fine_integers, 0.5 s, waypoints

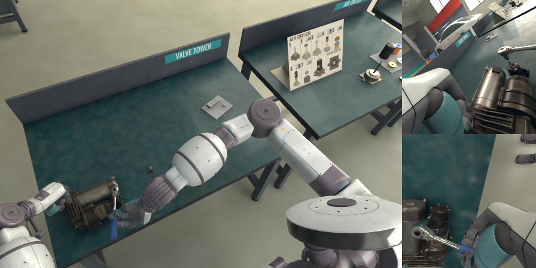R 633 411 129, 43 84 -33, -28 -22 -94, 13, tips 21 41 153, 34 71 154, 9 76 154. L 812 538 97, 12 -17 -98, -54 81 -20, 0, tips 30 -55 100, 25 -63 154, 8 -54 93. Base. Camera 209 401 1134, 45 -37 -81, -58 -81 5
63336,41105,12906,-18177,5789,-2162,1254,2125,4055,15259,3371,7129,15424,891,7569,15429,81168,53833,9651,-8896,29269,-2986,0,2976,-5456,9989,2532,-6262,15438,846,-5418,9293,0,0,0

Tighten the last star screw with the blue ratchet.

62972,34549,12455,-19095,-99,2423,13,3571,8734,12817,3096,5730,14855,676,4697,13729,81294,53972,7539,-8933,29400,-2624,0,2973,-5434,9979,2443,-6797,15519,821,-5404,9253,4,-9,1
